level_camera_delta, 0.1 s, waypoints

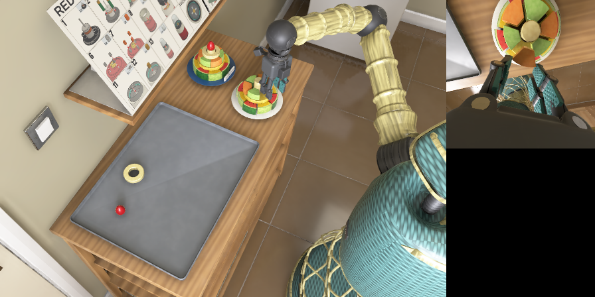R 176 1044 919, 1 100 1, 83 -1 56, 43. Camera 2036, 1 84 54, 100 -1 0

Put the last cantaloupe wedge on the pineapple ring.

R497511499499500500498
